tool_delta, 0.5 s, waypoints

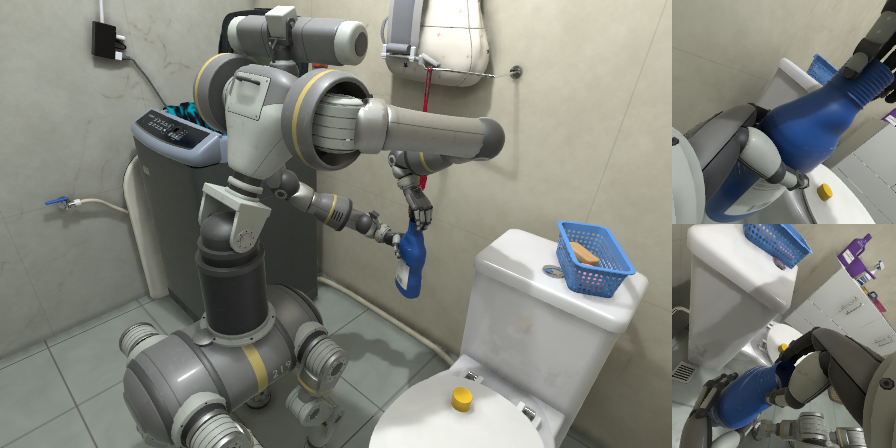R 258 561 1030, 0 100 0, 53 0 -85, 33, tips 9 8 104, 18 52 106, 5 55 107, -10 50 103, -23 72 92. L 247 674 1041, 22 21 -95, -97 0 -23, 68, tips 13 1 104, 18 -78 105, 3 -81 105, -10 -83 102, -23 -83 88. Camera 898, 1 48 88, 100 -2 0

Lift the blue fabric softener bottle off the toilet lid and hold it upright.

R500499496501500500485t505549481i498474487m499480490r501492497l500501500 L501501500500500500489t500487499i500506500m500507500r500510500l500509503
